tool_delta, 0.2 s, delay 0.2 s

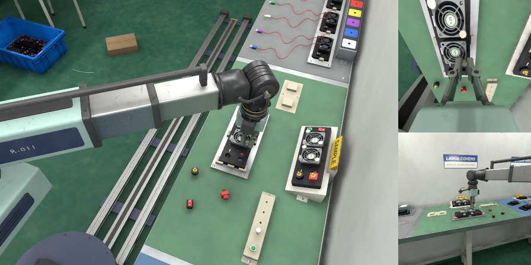R 131 733 534, 0 100 2, 93 1 -37, 10. Base. Camera 796, 0 79 61, 100 0 0

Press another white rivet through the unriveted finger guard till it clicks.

R500500515500500500490 B500500500
